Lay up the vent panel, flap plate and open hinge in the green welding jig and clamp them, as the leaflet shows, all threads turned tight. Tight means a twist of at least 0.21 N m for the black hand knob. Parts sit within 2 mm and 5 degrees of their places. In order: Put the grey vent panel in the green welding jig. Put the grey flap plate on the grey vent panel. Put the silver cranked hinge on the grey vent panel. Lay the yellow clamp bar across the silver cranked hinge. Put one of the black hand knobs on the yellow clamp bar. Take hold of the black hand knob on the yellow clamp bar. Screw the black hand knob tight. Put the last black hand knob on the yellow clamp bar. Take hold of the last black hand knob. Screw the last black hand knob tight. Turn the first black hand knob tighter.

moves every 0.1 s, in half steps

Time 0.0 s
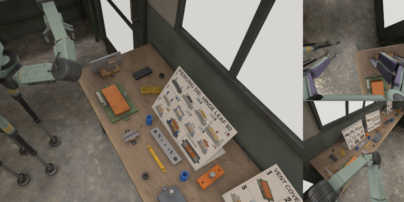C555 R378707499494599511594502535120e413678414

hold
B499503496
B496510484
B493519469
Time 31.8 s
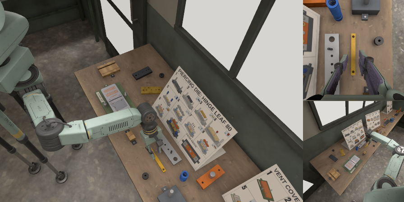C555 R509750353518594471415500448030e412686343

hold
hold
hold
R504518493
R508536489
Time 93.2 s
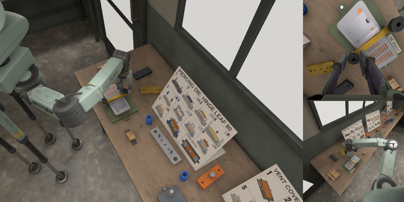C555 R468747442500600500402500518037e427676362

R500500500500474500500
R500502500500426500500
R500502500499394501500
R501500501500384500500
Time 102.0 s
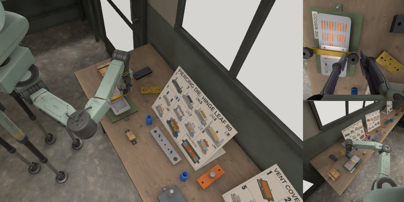C555 R468747442500600500572500569037e434699360

R501500499500390500500
R500500500500392500500e497486500
R497500500500390500500
R499500499500392500500e500502500
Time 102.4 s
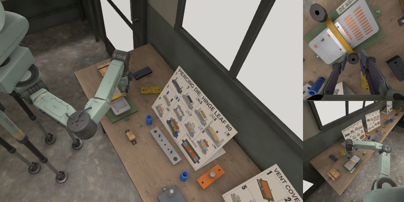C555 R467747442500600500497500600037e434699359

R501502499500390500500
R503500500500392500500
R500500500500396500484
R500500500500436500500
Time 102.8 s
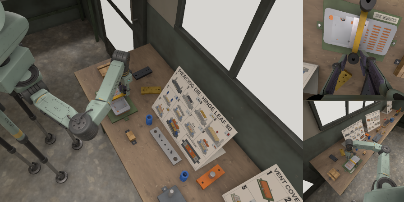C555 R468748442500600500425500566037e434703360

R500500500500480500500
hold
hold
hold
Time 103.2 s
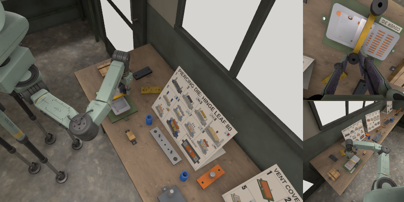C555 R468748442500600500419500559030e434703360

R499500501500508500500
R499500501500550500500
R499500501500594500500
R499500501500612500500
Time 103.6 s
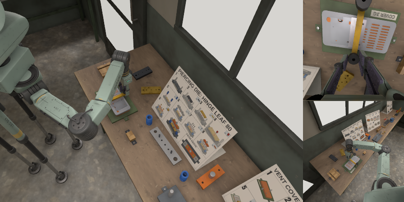C555 R468748442500600500446500584030e434701359

R499500501500618500500
R500500503500616500500
R500500503500618500500
R500500503500618500500
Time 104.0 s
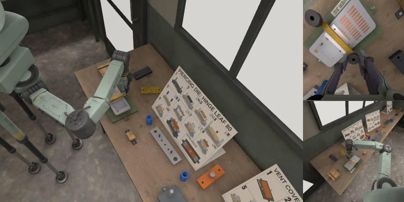C555 R468748442500600500531500595030e433696359

R500500503500618500500
R500500503500616500500
R501500504500616500500e496474504
R503500503500616500500
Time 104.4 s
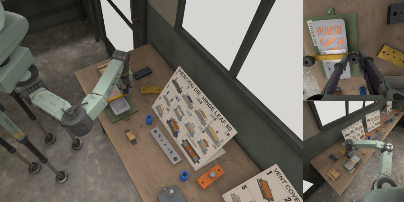C555 R468748442500600500594500534030e431690360

R503500503500618500500
R503500503500618500500
R503500503500618500500e494476506
R501500501500616500500e501500501
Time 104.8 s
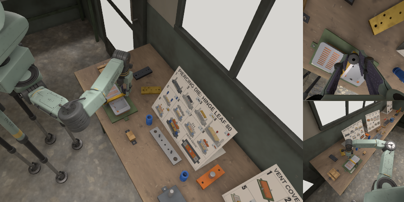C555 R468748442500600500585500447030e430683361

R501500501500616500500
R503500500499618499500e501500501
R503500500499620499500e501506499
R503500500499616499500e500500500
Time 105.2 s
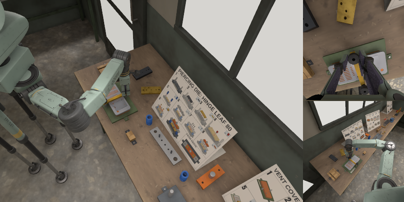C555 R468748442500600500512500401030e430684361

R501500499499616499500e500500500
R500500500499616499500e499494501
R500500500499618499500e501504499
R500500500500618500500
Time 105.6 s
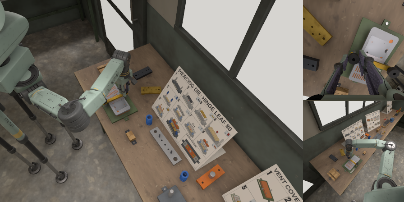C555 R468748442500600500430500428030e430684360

R500500500500616500500e493476504
R500500500500618500500
R500500500500610500500
R500500500500566500500
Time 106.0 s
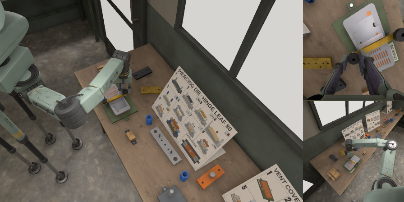C555 R468748442500600500400500506030e428677362

R500500500500526500500
hold
hold
R500500500500500500510
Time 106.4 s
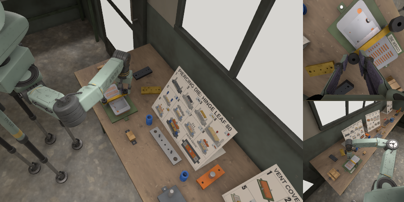C555 R468748442500600500402500518030e427676362

R500500500500500500507
hold
hold
R500500500500492500500
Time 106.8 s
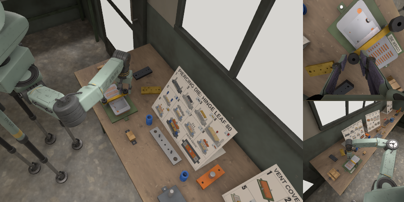C555 R468748442500600500402500518037e427676362

R500500500500454500500
R500500500500414500500e511534491
R500500500500396500500
R501500501500392500500
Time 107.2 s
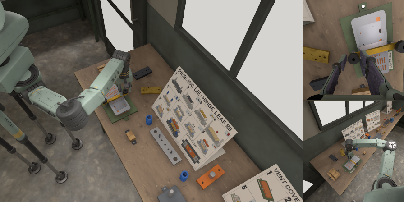C555 R468748442500600500407500464037e429682360

R500500503500394500500
R501500501500394500500
R500502500500394500500e510534498
R500500500500394500500
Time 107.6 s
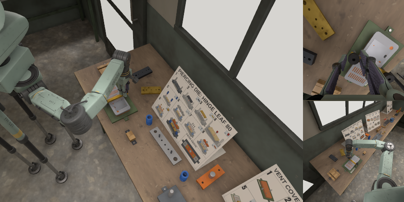C555 R468748442500600500462500407037e431689360

R499500501500394500500
R500500503500392500500
R500500500500392500500
R500500500500394500500
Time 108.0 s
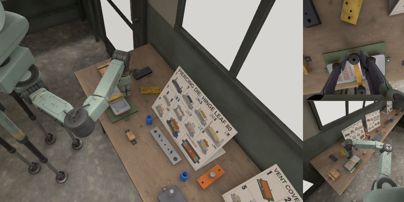C555 R468748443500600500541500409037e433694360

R500500500500394500500e509528503
R499500501500396500500
R499502501500392500500
R500500500499392499500
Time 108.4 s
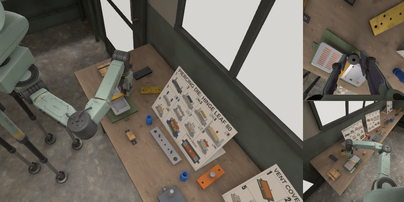C555 R468748443500600500594500467037e434700360

R499500499500392500500e499492501
R497500500499392501500
R499500499500392500500
R500500500500394500500
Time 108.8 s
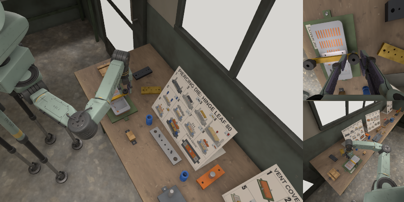C555 R468748442500600500588500547037e434701360

R500500500500394500500e497486500
R500500500500400500484
R499500499500440500500e497494497
R500500500500478500500
